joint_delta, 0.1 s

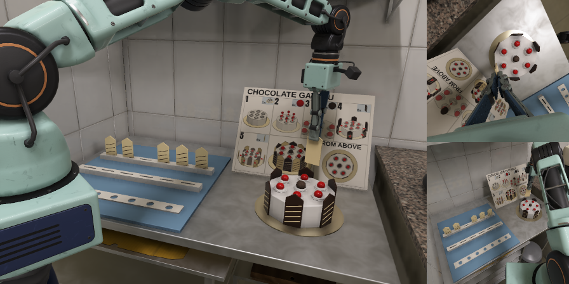R joints -8 62 -26 47 24 75 68, 702 -26 999, 0 0 -100, -98 -19 0, 3. Torso joints 423. Base. Camera -16 -477 1251, 60 73 -33, 78 -63 2

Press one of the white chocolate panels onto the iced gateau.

R539565485378521548622497 B500500500
